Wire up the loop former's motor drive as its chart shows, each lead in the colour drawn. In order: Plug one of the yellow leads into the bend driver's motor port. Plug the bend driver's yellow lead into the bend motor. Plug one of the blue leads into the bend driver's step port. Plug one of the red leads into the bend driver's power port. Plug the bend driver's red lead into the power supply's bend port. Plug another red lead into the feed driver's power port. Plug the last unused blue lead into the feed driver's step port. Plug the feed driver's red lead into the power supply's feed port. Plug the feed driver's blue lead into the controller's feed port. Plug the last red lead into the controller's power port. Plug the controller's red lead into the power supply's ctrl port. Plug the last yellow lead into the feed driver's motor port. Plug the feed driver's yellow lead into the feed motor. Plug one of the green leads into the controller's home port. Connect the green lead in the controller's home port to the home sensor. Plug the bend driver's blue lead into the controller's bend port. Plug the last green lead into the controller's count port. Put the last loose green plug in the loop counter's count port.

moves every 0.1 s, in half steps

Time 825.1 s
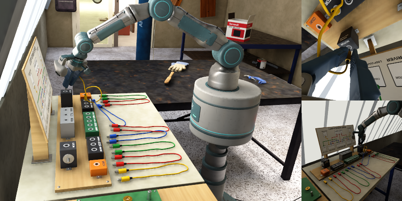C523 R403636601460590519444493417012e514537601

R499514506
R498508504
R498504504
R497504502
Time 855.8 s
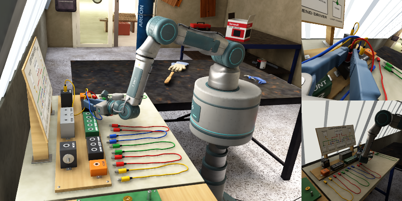C523 R430650588417510555556501583011e516555568

R501512502
R501512502499500498510
R500508503499500498506
R500500503499500498506
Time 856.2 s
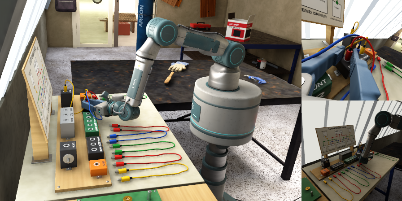C523 R430651588417510555556502583020e515557568

hold
hold
hold
hold
hold
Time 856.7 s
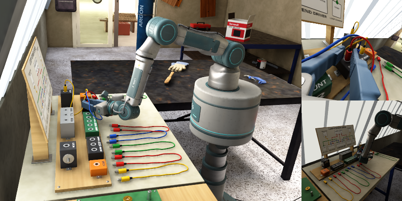C523 R430651588417510555556501583020e516556568

R510496500
R518494497
R531490488497502500500
R543482480493506500500
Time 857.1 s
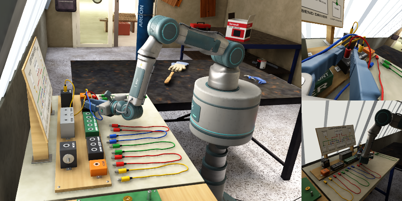C523 R435650586418511556556503583020e517554567

R549472480486512502500
R546466486475520504500
R538462500464530506500
R529458514453538507500
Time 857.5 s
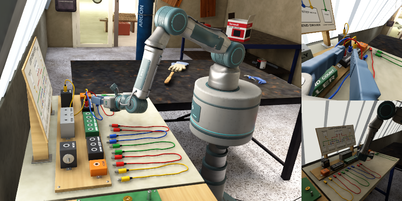C523 R444643584428522565569521569020e524544563

R523458526448542509500
R516460534446544510500
R510464539447546512500
R508468541447548513500
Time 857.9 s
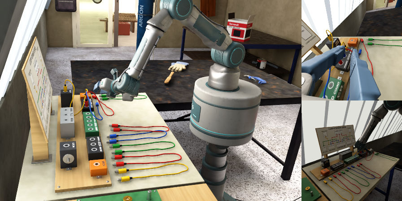C523 R447635591448545573582548530020e529530570

R505472544448548513500
R501474547448546516500
R499478549451546517500
R499482551453548518500
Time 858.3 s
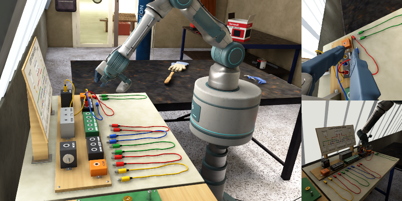C523 R447630601466566567577560479020e531520582

R496484551452550518500
R495486551453550518500
R495490552454548519500
R491492553456550520500
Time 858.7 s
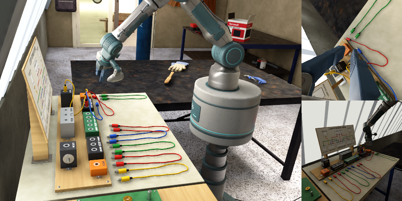C523 R445628612477583550552554434020e532514595

R489496552457552521500
R486498550459552522500
R488504549459552520500
R488508547461552520500
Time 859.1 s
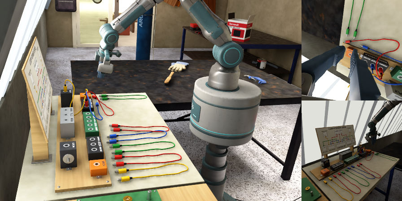C523 R442629623480593531511533406020e532512607

R485512544462552520500
R483516542461554519500
R484524538462556520500
R484530534464556518500
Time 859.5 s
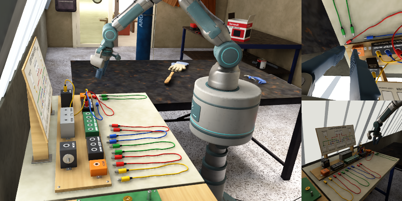C523 R438634632475596512468504405020e530514618

R486536526465556517500
R485540521465554516500
R488546516471550514500
R490542510475544510500
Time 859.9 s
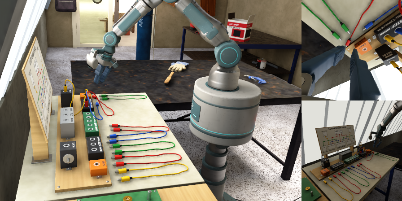C523 R434644637467595501435478428020e526518625

R496530504484530506500
R499516501493516505500
R503506497497506503500
hold
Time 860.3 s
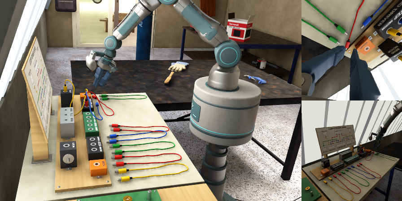C523 R434648637465594499427472437020e524521626

hold
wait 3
R502498497
R502498494
hold
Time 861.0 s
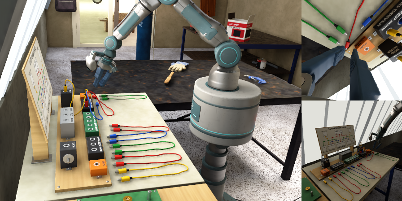C523 R434648637465594499428472437020e524521626

hold
hold
R504498498500502500500
R504504498
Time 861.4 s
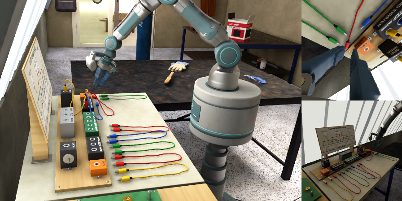C523 R434648636465594499427472437020e524521626

R504514495500504500500
R502522494500506500500
R502528494500506500500
R501528496500506500500
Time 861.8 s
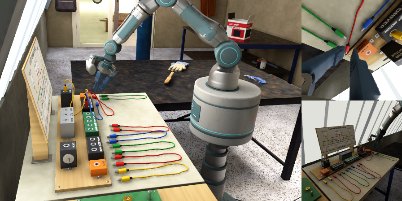C523 R434654636465594500425472440020e522524626

R500520497
R500512500
hold
hold
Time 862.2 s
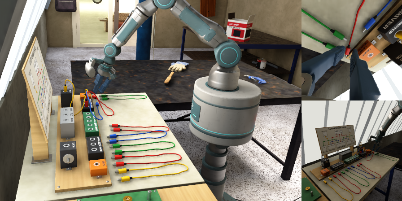C523 R433657636465594501424472441020e520526626

hold
hold
R492508504499500502504
R482518509499498502500
R485524507
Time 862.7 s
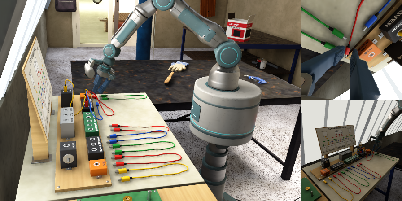C523 R431659637465594500425471441022e518528627

R496522499502498501500
R501516496
R502514497
R504510501
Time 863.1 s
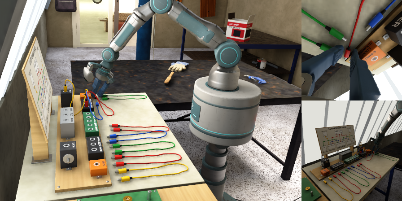C523 R430663637464593500425472440024e516532627

R506504502
R508500503
R508502503
R506502502
